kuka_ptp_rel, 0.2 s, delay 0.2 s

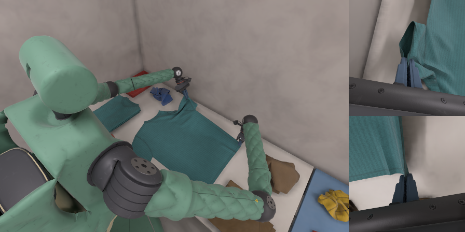R joints 46 39 -56 81 58 -90 -58, 839 -317 67, -6 0 -100, 100 0 -6, 2. L joints 49 33 -51 72 83 -78 -67, 914 205 132, -1 -53 -85, -100 1 0, 3. Torso joints 865. Base. Camera -3 -470 1124, 51 45 -73, 66 -75 0

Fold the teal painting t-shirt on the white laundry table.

R: PTP_REL {A1 0.58, A2 -0.78, A3 -0.27, A4 -1.86, A5 0.12, A6 -0.52, A7 -0.82}
R: GRIP(0.0)
L: PTP_REL {A1 1.05, A2 -2.42, A3 -0.64, A4 -5.89, A5 -0.69, A6 -0.34, A7 -2.78}
L: GRIP(0.0)
